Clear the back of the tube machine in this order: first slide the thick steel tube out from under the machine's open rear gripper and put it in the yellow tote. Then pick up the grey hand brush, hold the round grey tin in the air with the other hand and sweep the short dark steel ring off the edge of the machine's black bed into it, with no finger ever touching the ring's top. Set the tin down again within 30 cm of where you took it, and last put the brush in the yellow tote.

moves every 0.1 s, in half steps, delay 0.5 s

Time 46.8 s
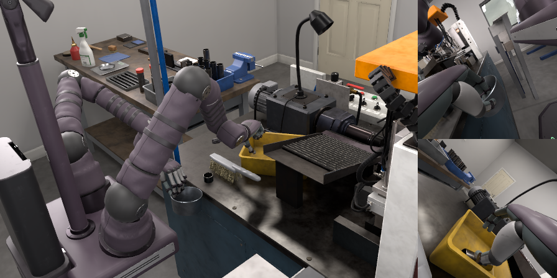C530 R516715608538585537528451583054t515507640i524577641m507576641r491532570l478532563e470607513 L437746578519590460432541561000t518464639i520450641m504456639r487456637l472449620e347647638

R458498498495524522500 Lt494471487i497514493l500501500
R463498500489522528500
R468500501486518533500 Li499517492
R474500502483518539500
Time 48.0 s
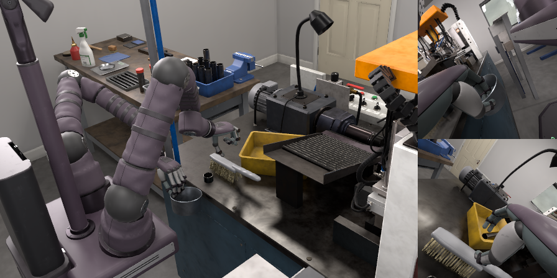C530 R492716605521597513573476564054t515507640i524577641m507576641r491532570l478532563e460603516 L437746578519590460432541561000t516464639i520450641m505455639r487454637l473448620e347647638

hold
hold
hold
hold
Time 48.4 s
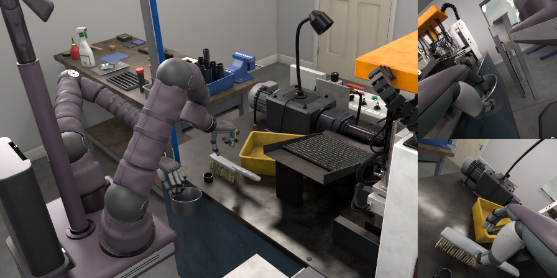C530 R490716605511599509577486562054t515507640i524577641m507576641r491532570l478532563e462604515 L437746578519590460432541561000t516464639i520450641m505455639r487455637l473448620e346647638

R500498496
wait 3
R499508497i500499500
R499520497t500508499i499495499m500496499r500500499l500500499
R498538499t500504500i500496500m500496500r500500501l500499500
R500548500500502500500t500509499i499495499m500495499r500500499l500500499
R500552500t500499500i500499500m500499500r500500501l500500501 Lt492473488r502507496l500501500
R501550498t500506499i500496499m500496499r500500499l500500499
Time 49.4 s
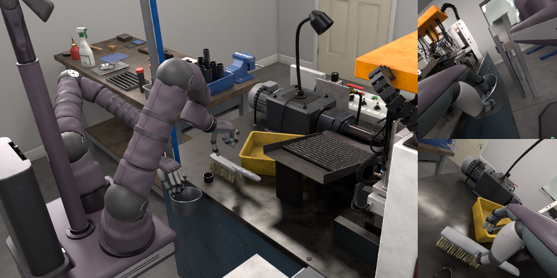C530 R490716605511599509577486562054t515507640i524577641m507576641r491532570l478532563e462604515 L437746578519590460432541561000t516464639i520450641m505455639r487455637l473448620e347647638

R501544498t500496501i500501501m500501501r500500501l500500501
R502540496
R504530497
R502524496t500505500i500495500m500495500
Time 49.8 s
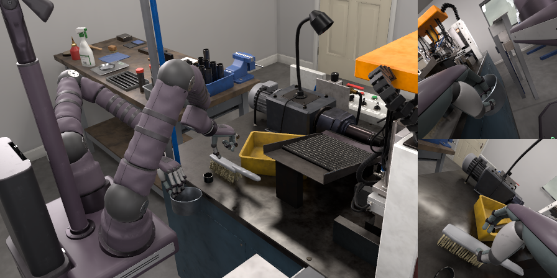C530 R490722606510599509577486562042t515515639i523571640m507572640r491532570l478532562e463607520 L437746578519590460432541561000t516464639i520450641m505455639r487455637l473448620e347647638

Rt500505500
R501504498t500505500i500495500m500495500
R501500498t500504500i500495500m500495500
Rt500499500i500495500m500495500
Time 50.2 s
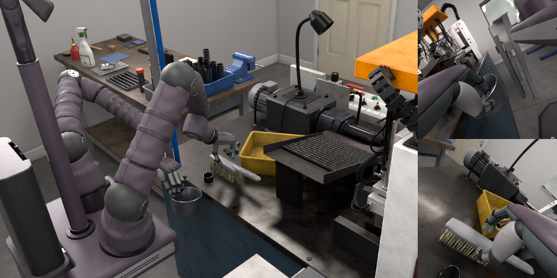C530 R490730606510599508578487562045t515512640i523572641m507572641r491532570l478532563e463610525 L437746578519590460432541561000t516465639i520450641m505456639r487455637l473449620e347647638

Ri500499500m500498500
Rt501512498i500495498m500496498r500500498l500500498
Rt502526494i499491496m499492496r500500496l500500497
Rt502534491i498486495m499487494l500500497
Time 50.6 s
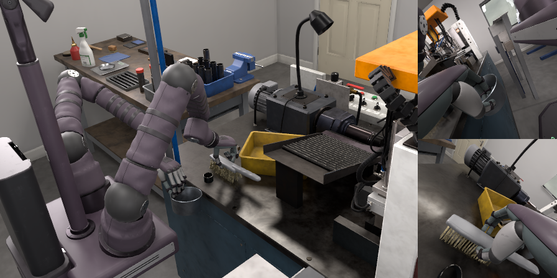C530 R490732606510599509578486562035t515516640i523567641m507567641r491532571l478532563e463611526 L437746578519590460432541561000t516465639i520450641m505456639r487455637l473449620e347647638

R499494497t502531491m499486494r500500496l500500497 L498500499503500499500
R498490495t502531491i498484495m500485494r500501496l500501497 L494504503505500498500
R494484490l500501497 L486512508512502495500
R486480483r500501497l500501497 L480520516517504493500
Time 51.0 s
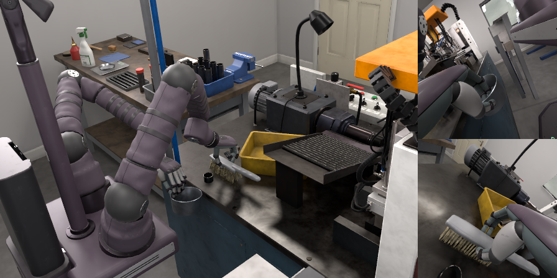C530 R491733606511599509578486562032t515517640i524564641m507564640r491532569l478532562e463611526 L437746578519590460432541561000t516465639i520450641m505456639r487455637l473449620e347647638

R481484480499500502500r500501497l500501497 L477526522522504494500
R478492477 L477526526522504494500
R478502477496500503500r500501497l500501497 L483522523516504495500
R481504480 L490514518
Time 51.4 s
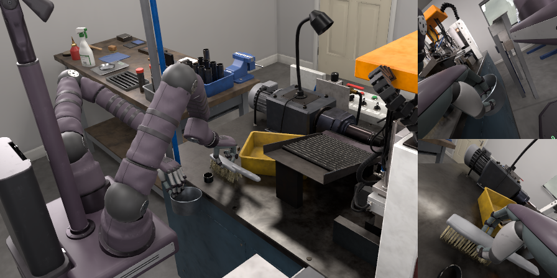C530 R491732606511599508578486562030t515519639i524564640m507564640r491533564l478532558e463611525 L437747579519590462432540562000t516465639i520450641m505456639r487455637l473449620e346646637

R487504486t503531491r500501498l499501498 L497508510
R493500492499500502500 Lt493473489m500505497r502508495l501502499
Rr500502499l499501499
hold
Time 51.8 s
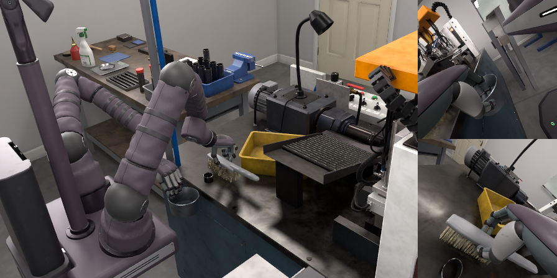C530 R488730603510599508578487562030t515519639i524564640m507564640r491534561l478534554e462609523 L433751583522593472435536567000t516465639i520450641m505456639r487455637l473449620e344645636

Lr501506496l499500500
hold
hold
R496498495
